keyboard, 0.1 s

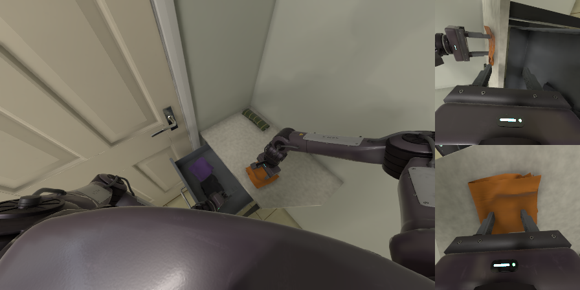R 237 715 290, 0 100 0, -44 0 90, 57. L 71 732 189, 76 35 55, -28 94 -20, 69. Base. Head 9 57. Camera 1530, 0 84 54, 100 0 0

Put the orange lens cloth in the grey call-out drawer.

R> a5 s1 q1
